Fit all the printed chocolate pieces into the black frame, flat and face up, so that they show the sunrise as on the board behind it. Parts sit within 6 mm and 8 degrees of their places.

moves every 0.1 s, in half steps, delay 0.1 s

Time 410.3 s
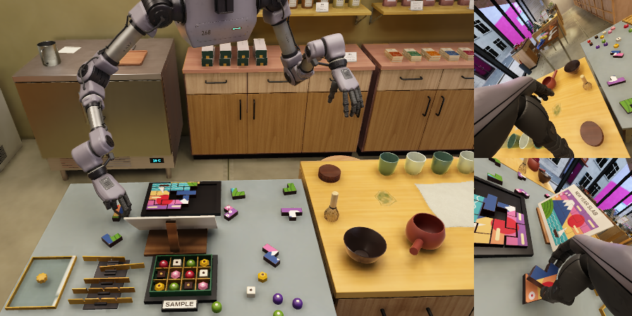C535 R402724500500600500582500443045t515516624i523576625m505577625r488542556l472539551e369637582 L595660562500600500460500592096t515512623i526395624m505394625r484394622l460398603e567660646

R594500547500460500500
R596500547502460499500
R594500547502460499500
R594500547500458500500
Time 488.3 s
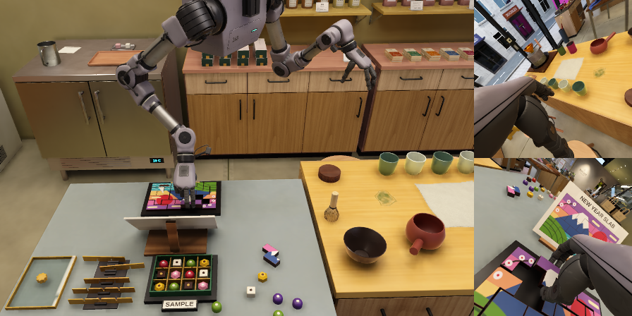C535 R459726512500600500502500400045t515517624i523577626m505577625r488542556l472539551e405633580 L624660614500600500418500557096t515512623i526395624m505394625r484394622l460398603e556660670

hold
R500504500
R500504500
hold
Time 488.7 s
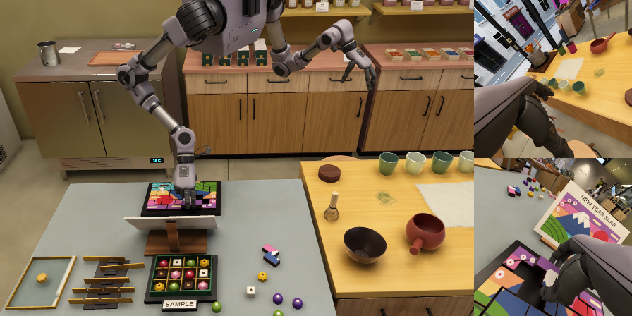C535 R459726512501600500502500400045t515517624i523577626m505577625r488542556l472539551e405634580 L624660614500600500418500557096t515512623i526395624m505394625r484394622l460398603e556660670

R500504500
R500506500
R500508500
R500510500t500509499r500501500l500501500
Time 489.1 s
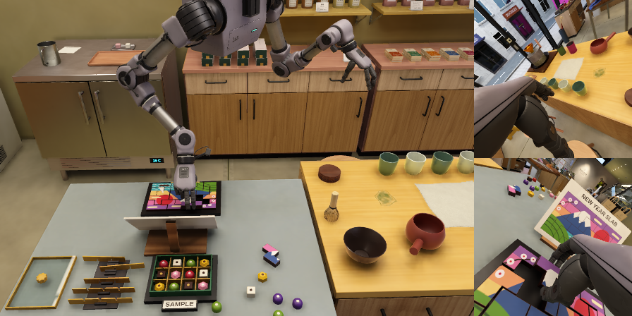C535 R459728512501600500502500400045t515517624i523577626m505577625r488542556l472539551e406634580 L624660614500600500418500557096t515512623i526395624m505394625r484394622l460398603e556660670

R499512498
R499510498
R500506500
R500504500
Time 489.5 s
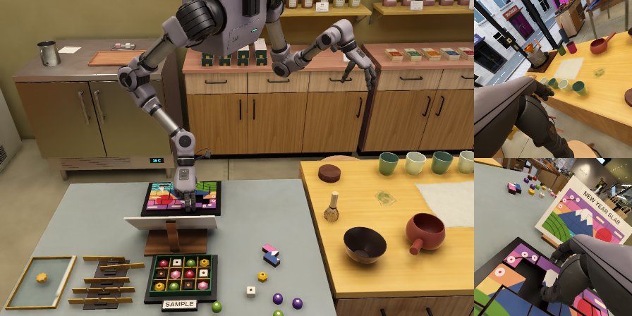C535 R459730512501600500502500400045t514516624i523577626m505577625r488543556l472540551e407635579 L624660614500600500418500557096t515512623i526395624m505394625r484394622l460398603e556660670

hold
hold
hold
R500500500t501507499i500496499m500496499
R500502500t500502500i500499500m500499500
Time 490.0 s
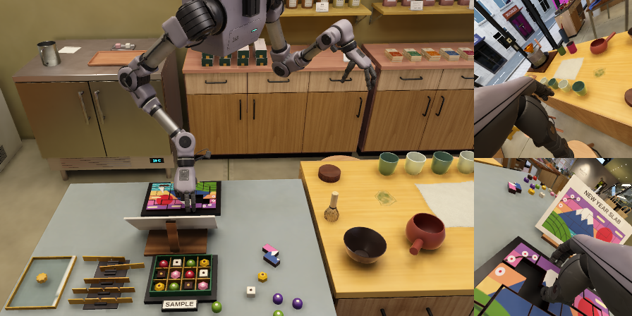C535 R459730512501600500502500400045t514516624i523577626m505577625r488543556l472540551e407635579 L624660614500600500418500557096t515512623i526395624m505394625r484394622l460398603e556660670

Rt500499500i500501500m500501500
hold
Ri500501500m500501500
Rt500499500i500501500m500501500
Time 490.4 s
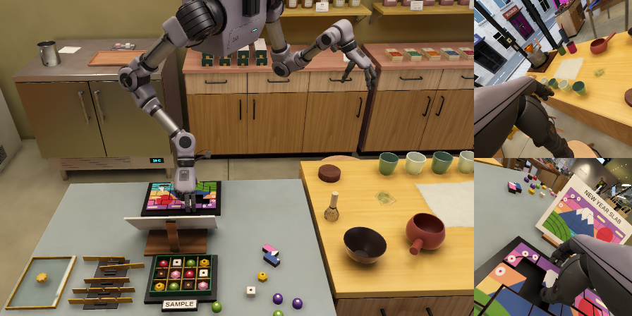C535 R459730512501600500502500400048t514515624i523578626m505578625r488543556l472540551e407636579 L624660614500600500418500557096t515512623i526395624m505394625r484394622l460398603e556660670

Rt500497500i500503500m500503500
hold
Rr500499503l500499502
Rt501500500r500498506l500499504
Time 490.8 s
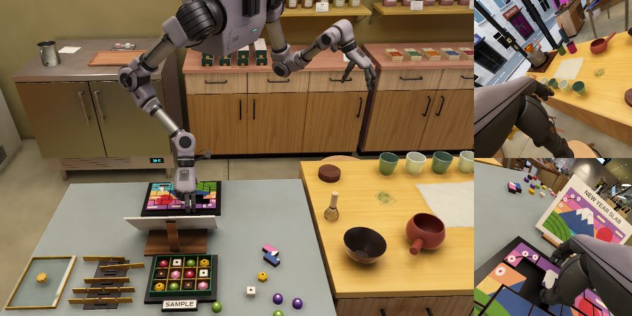C535 R459730512501600500502500400053t514512624i524581626m505581625r488543556l472540551e407636579 L624660614500600500418500557096t515512623i526395624m505394625r484394622l460398603e556660670

R500498500t501499500i500501500m500501500r500497507l500499504
R500490500r500498506l500499505
R503480500501500502500i500501500r500499504
R513474497501504502500l500499503
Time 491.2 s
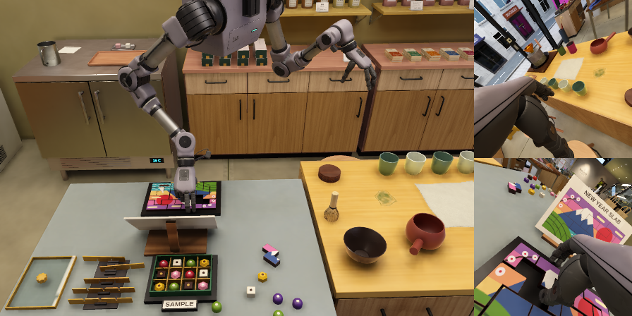C535 R459729512501600500502500400055t515512624i524581626m505582625r489540564l473539557e406635579 L624660614500600500418500557096t515512623i526395624m505394625r484394622l460398603e556660670

R528476494500510500500l500499502
R547484489500516500500r500500501
R561494484500520500500
R569498478500522500500
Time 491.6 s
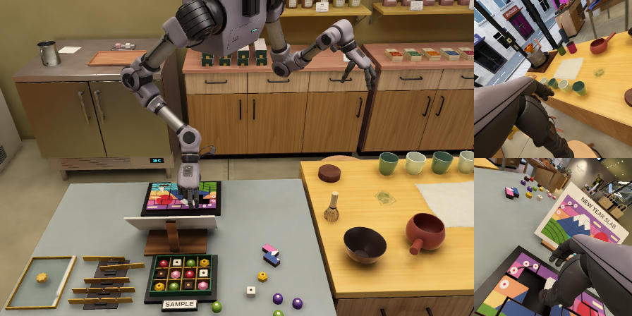C535 R466725510500600500494500400055t515511624i524582626m505582625r489540566l473538559e414641583 L624660614500600500418500557096t515512623i526395624m505394625r484394622l460398603e556660670

R568500473498522501500
R567500466500522503500
R566500462500522500500
R567500456500522500500
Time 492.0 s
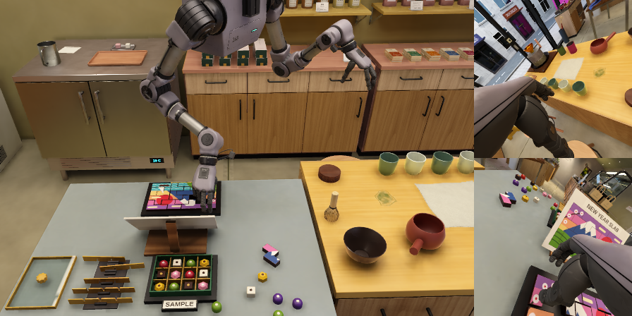C535 R480725504500600500478500402055t515511624i524582626m505582625r489540566l473538559e430653581 L624660614500600501418500557096t515512623i526395624m505394625r484394622l460398603e556660670

R568500453500520500500
R567500449500520500500
R566500445500522500500
R567500436500522500500
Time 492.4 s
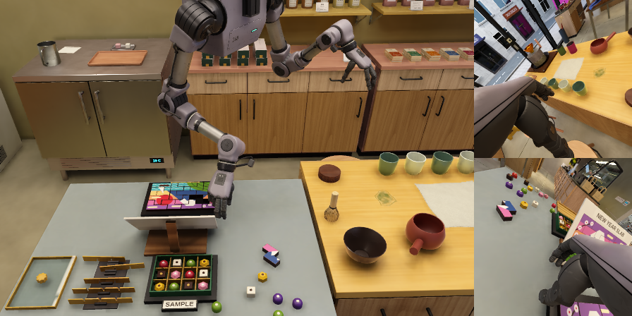C535 R493725495500600500464500407055t515511624i524582626m505582625r489540566l473538559e446662572 L624660614500600500418500557096t515512623i526395624m505394625r484394622l460398603e556660670

R567498433500522500500
R567498426500522500500
R567498423500522500500
R568500415500522500500
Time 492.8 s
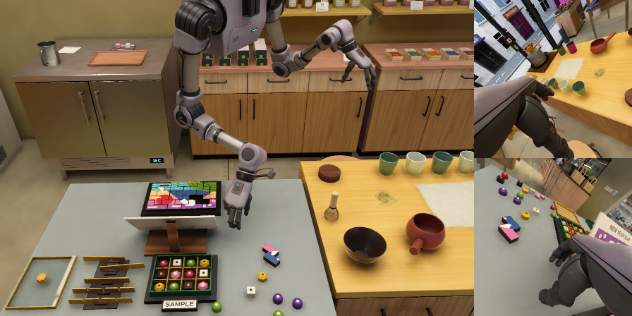C535 R507725480500600500450500414055t515511624i524582626m505582625r489540566l473538559e464666557 L624660614500600500418500557096t515512623i526395624m505394625r484394622l460398603e556660670

R567500413500522500500
R568498408498522501500
R565500407498520501500
R551508426500516500500
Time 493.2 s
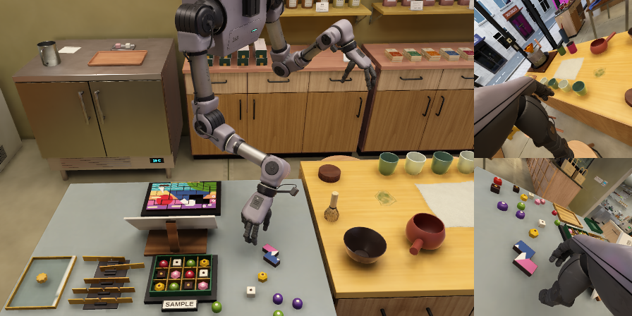C535 R522725462500600500436500423055t515511624i524582626m505582625r489540566l473538559e484663538 L624660614500600500418500557096t515512623i526395624m505394625r484394622l460398603e556660670

R534514449500510500500
R515514476500506500500
R504506492
hold
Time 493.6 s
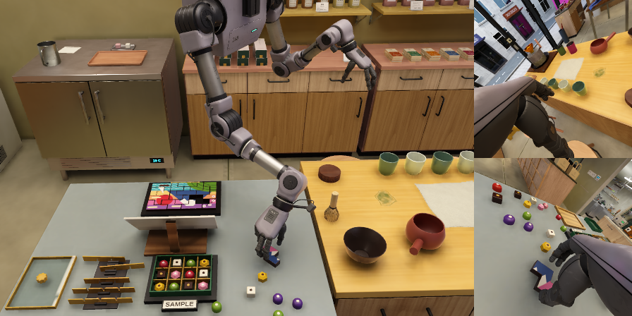C535 R528727453500600500431500427055t515511624i524582626m505582625r489540566l473538559e492659531 L624660613500600500418500557096t515512623i526395624m505394625r484394622l460398603e556660670

hold
hold
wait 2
R500500503
hold
